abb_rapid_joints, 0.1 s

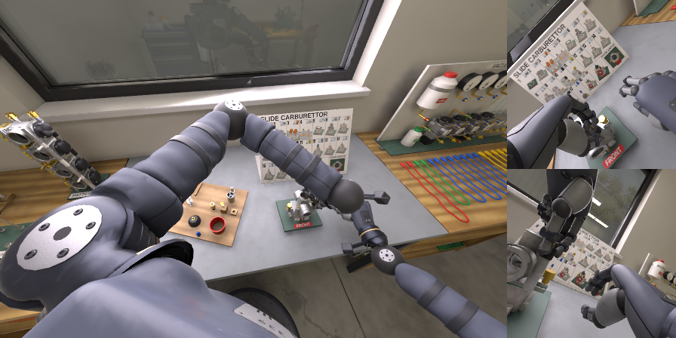R joints 46 43 -85 99 -61 -24 129, 566 -48 72, 50 51 -70, 63 34 70, 23, tips 15 28 124, 24 66 125, 6 66 126, -10 40 66, -21 39 60. L joints 87 14 -105 108 53 -98 126, 486 23 129, 0 0 -100, -87 -49 0, 14, tips 15 -32 124, 24 -62 125, 6 -61 125, -10 -40 66, -22 -39 59. Torso joints 722. Base. Head 32 48. Camera 117 42 631, 56 36 -74, 54 -84 0
T_ROB_R: MoveAbsJ [46.4,43.3,-85.3,98.7,-60.9,-24.5,128.8], vmax, fine, tool0;
T_ROB_R: g_MoveTo 23.0;
T_ROB_R: Set_thumb [14.7,27.8,124.1];
T_ROB_R: Set_index [23.7,65.7,125.1];
T_ROB_R: Set_middle [6.0,65.9,125.7];
T_ROB_R: Set_ring [-10.2,40.3,66.1];
T_ROB_R: Set_little [-21.2,39.1,59.5];
T_ROB_L: MoveAbsJ [87.5,13.9,-105.1,107.7,52.8,-97.7,126.1], vmax, fine, tool0;
T_ROB_L: g_MoveTo 14.5;
T_ROB_L: Set_thumb [15.3,-31.8,124.1];
T_ROB_L: Set_index [24.2,-61.7,125.0];
T_ROB_L: Set_middle [6.3,-60.9,125.4];
T_ROB_L: Set_ring [-9.9,-40.2,65.7];
T_ROB_L: Set_little [-21.7,-39.5,59.1];
Set_torso [721.6];
Set_base [0.0,0.0,0.0];
Set_head [32.4,48.0];

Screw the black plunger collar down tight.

T_ROB_R: MoveAbsJ [46.1,43.2,-85.2,98.4,-61.5,-24.4,129.2], vmax, fine, tool0;
T_ROB_R: Set_thumb [14.2,28.0,124.1];
T_ROB_R: Set_index [23.4,66.4,125.0];
T_ROB_R: Set_middle [5.3,66.3,126.1];
T_ROB_R: Set_ring [-10.1,40.3,65.6];
T_ROB_R: Set_little [-21.6,39.1,59.6];
T_ROB_L: MoveAbsJ [88.7,15.1,-107.0,109.4,51.3,-93.7,122.8], vmax, fine, tool0;
T_ROB_L: g_MoveTo 10.2;
T_ROB_L: Set_thumb [15.5,-34.4,124.1];
T_ROB_L: Set_index [23.2,-61.7,125.0];
T_ROB_L: Set_middle [6.2,-58.4,125.2];
T_ROB_L: Set_ring [-9.9,-40.2,65.8];
T_ROB_L: Set_little [-21.4,-39.5,59.2];
Set_torso [723.7];
